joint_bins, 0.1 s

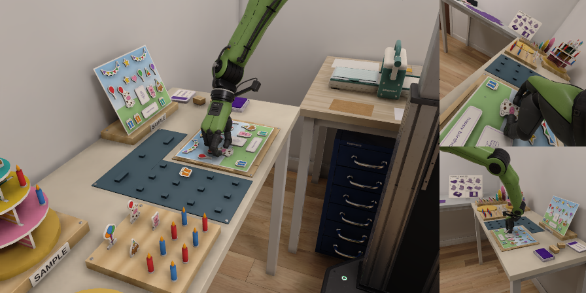R joints -53 59 64 30 66, 140 -564 3, 2 11 -99, 100 -6 2, 13, tips 17 27 107, 18 65 108, 7 45 65, -10 42 58. Torso joints 821. Base. Camera 917 -229 522, -79 -35 -51, -40 92 -1

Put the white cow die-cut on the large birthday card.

129 127 128 128 127 0 128 127 129 127 130 129 128 128 128 128 128 128 128 128 128 128
